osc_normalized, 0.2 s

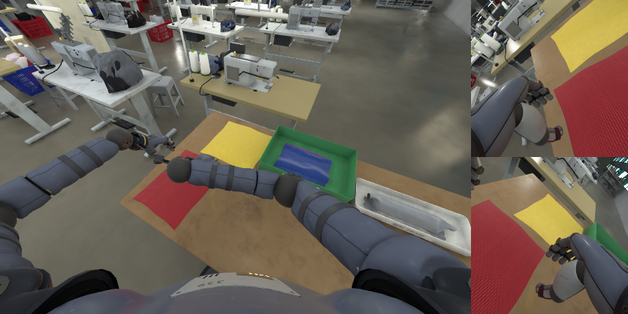R 476 126 110, 4 -2 -100, 93 -36 4, 52, tips 15 14 124, 21 80 126, 4 80 126, -12 81 122, -27 83 110. L 581 315 105, 3 -1 -100, -90 44 -4, 51, tips 15 -14 124, 21 -80 125, 4 -80 125, -12 -81 122, -27 -82 110. Base. Head 0 52. Camera 125 1 665, 61 0 -79, 0 -100 0

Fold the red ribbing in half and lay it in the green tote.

[-0.118, 0.105, -0.131, 0.000, 0.006, -0.042, -0.08, 0.000, 0.000, 0.000, 0.000, 0.000, 0.000, 0.000, 0.000, 0.000, 0.000, 0.000, 0.000, 0.000, 0.000, 0.000, -0.088, 0.091, -0.116, 0.000, 0.002, -0.063, -0.07, 0.000, 0.000, 0.000, 0.000, 0.000, 0.000, 0.000, 0.000, 0.000, 0.000, 0.000, 0.000, 0.000, 0.000, 0.000, 0.000, 0.000, 0.000, 0.000, 0.000]
